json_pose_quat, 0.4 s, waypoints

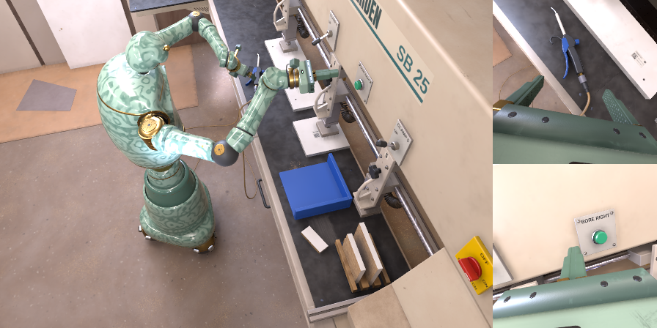R 693 -335 1469, 98 -19 9, -20 -98 0, 0. L 495 219 1035, 43 36 -82, 64 -77 0, 110. Base. Camera 212 -1251 2379, 10 57 -82, 97 -23 -4
{"right": {"position": [0.693, -0.335, 1.469], "rotation": [0.072, 0.669, -0.066, 0.736], "gripper": 0.000}, "left": {"position": [0.495, 0.219, 1.035], "rotation": [0.102, -0.897, -0.327, -0.279], "gripper": 0.110}, "base": [0.000, 0.000, 0.000]}

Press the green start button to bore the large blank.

{"right": {"position": [0.722, -0.403, 1.465], "rotation": [0.078, 0.671, -0.070, 0.734]}, "left": {"position": [0.495, 0.219, 1.036], "rotation": [0.106, -0.896, -0.327, -0.283]}}
